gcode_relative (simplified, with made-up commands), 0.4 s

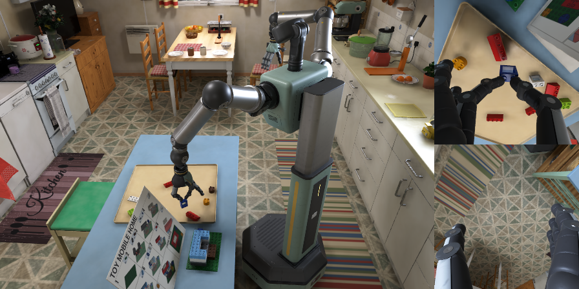R 527 -391 395, 0 0 -100, 0 100 0, 126, tips 0 -75 145, 23 74 147, 0 74 147, -23 74 147. L 144 626 122, 1 1 -100, 17 99 1, 8, tips 0 14 144, 23 -83 142, 0 -11 146, -23 -81 144. Base. Camera -769 1164 1112, 64 -52 -56, -65 -76 -3

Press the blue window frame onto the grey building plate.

T1 G91 G1 X0.0 Y0.3 Z0.1
T2 G91 G1 X-100.3 Y28.5 Z19.1 A0.7 B-0.1 C25.2 S0.0
T2 M100 (index) 0.0 4.1 2.1
T2 M100 (ring) 0.0 2.0 0.7
